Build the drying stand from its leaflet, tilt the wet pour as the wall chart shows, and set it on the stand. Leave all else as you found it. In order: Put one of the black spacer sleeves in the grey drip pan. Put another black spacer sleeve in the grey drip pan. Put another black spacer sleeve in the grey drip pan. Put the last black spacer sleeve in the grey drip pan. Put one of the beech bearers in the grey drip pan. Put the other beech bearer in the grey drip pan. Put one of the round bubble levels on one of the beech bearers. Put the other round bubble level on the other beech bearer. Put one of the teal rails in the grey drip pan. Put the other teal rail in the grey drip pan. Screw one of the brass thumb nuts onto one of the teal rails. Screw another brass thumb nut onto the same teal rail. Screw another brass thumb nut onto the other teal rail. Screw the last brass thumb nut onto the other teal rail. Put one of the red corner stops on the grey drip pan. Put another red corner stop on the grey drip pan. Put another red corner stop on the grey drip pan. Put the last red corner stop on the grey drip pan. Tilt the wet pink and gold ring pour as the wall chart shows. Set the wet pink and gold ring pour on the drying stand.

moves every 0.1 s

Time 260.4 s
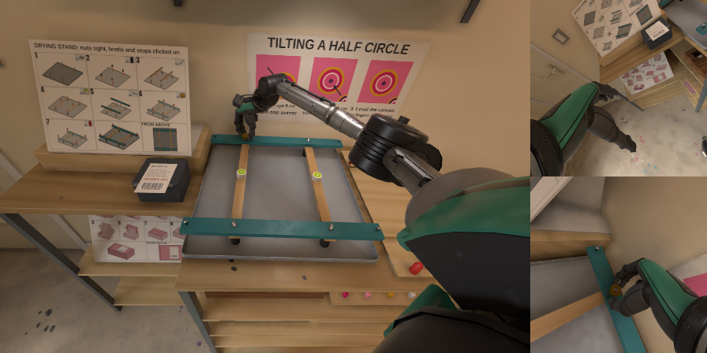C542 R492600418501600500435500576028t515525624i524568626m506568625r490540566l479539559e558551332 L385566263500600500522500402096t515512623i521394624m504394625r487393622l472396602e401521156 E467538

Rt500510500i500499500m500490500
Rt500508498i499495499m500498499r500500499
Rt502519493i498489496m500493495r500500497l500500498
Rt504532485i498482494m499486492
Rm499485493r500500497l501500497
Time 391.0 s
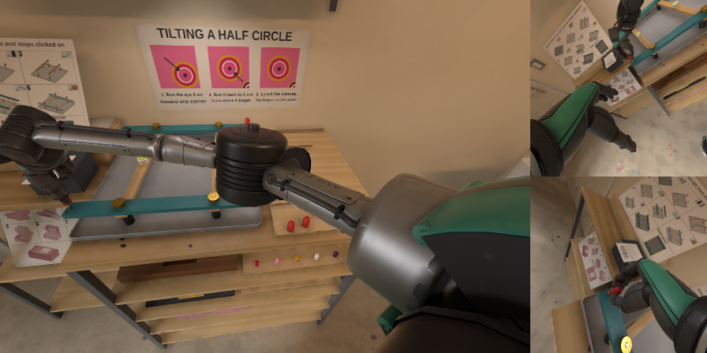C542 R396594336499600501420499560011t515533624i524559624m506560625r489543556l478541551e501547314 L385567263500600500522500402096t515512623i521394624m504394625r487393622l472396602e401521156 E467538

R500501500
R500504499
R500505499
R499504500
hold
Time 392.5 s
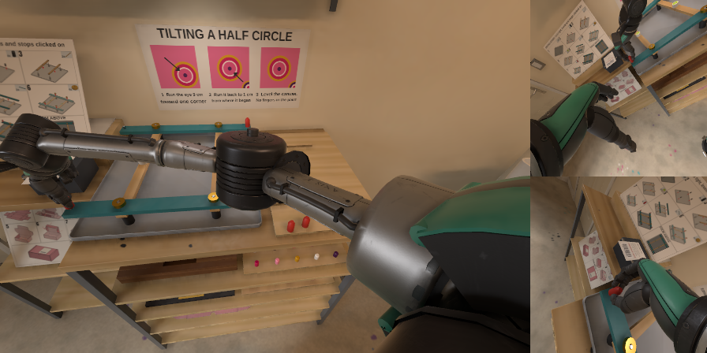C542 R395597336499600501420499560011t515533624i524559624m506560625r489543556l478541551e501549313 L385567263500600500522500402096t515512623i521394624m504394625r487393622l472396602e401521156 E467538

hold
R500500500
hold
hold
R500501500t501514496i499495498m500492496r500499501l501500501
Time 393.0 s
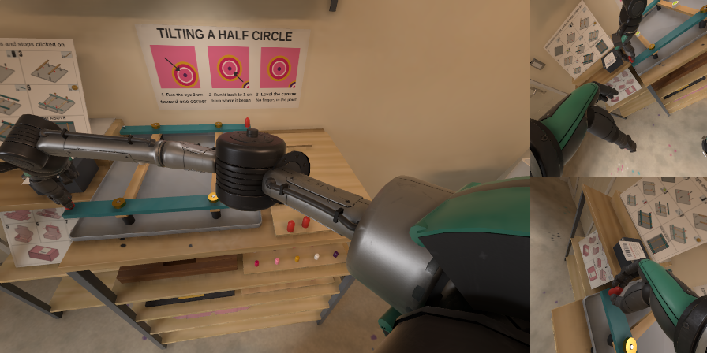C542 R395597336499600501420499560011t515533624i524559624m506560625r489543556l478541551e501549313 L385567263500600500522500402096t515512623i521394624m504394625r487393622l472396602e401521156 E467538

R500504500t502523492i498490497m499487494
R500506500t503527490i498488496m499486493r500500501
R500507500r500501499l500500499
R500508500t503527489i498488495m500486493
R500509500t503529488i497488495m500485493
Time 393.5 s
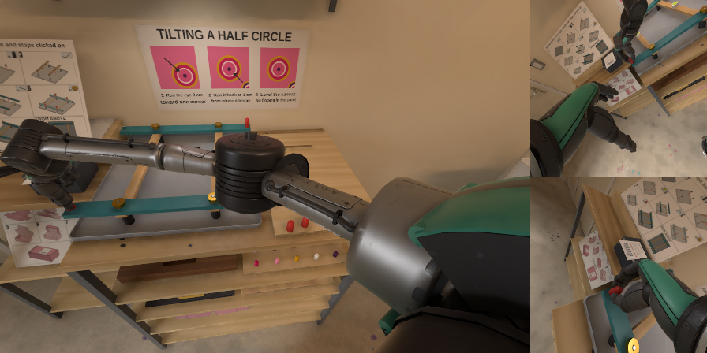C542 R395598336499600501420498560009t515535624i524558624m506559625r490543556l478541551e500550313 L384566263500600500522500402096t515512623i521394624m504394625r487393622l472396602e401521157 E467538

R500510501t503530486i497487494m499484492
R500510500
R500510501t503530487i498488495m499485493
hold
Rt504531486
Rt504530486m498486493
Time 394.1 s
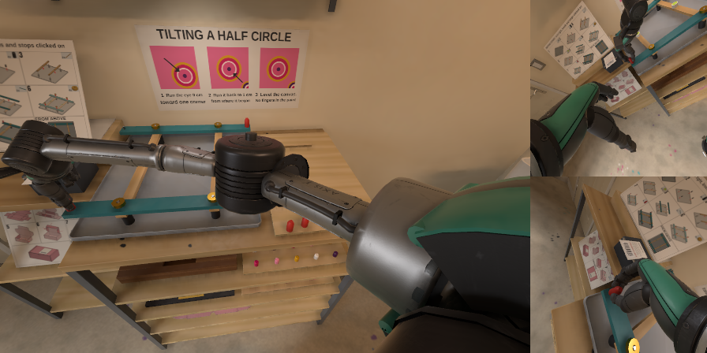C542 R395599336499600501420498560009t515535624i523557624m507559625r490543556l478541551e500550313 L384566263500600500522500402096t515512623i521394624m504394625r487393622l472396602e400521157 E467538

R500510500t503529488i498489496m498486494
hold
Rt503527488m499487494
R500507501
R500501501t503526489i498490496
R500499501t502513495i499495498m500493497e499495502
R500499501t500499500i500499500m501500500
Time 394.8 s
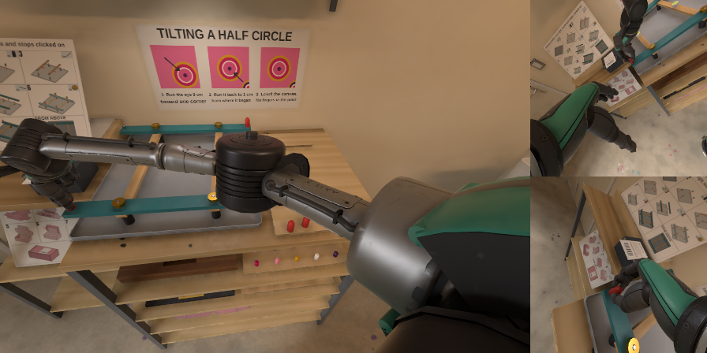C542 R395598335499600501420499560009t515534624i524558624m505559625r490543556l478541551e501549313 L385567263500600500522500402096t515512623i521394624m504394625r487393622l472396602e401521156 E467538

Ri500501500m501501500
Rt500499500i500502500m501502500
Rt500499500i500502500m500502500
Rt500498500i500503500m500503500
Rt500491500i500510500m500509500r500498503l500499501
Rt500492500r500497504l501498505
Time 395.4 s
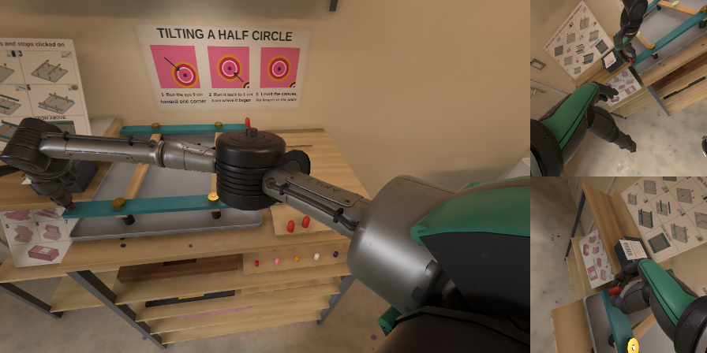C542 R395598336499600501420499560020t515529624i524564625m506565625r490542557l478541551e501549313 L385567263500600500522500402096t515512623i521394624m504394625r487393622l472396602e401521156 E467538

Ri500506501r500498506l500499504
Rl501499503
R501492500l500500502
R502480500r500500502e502487505
R514474500500497499500r500500502l501500502
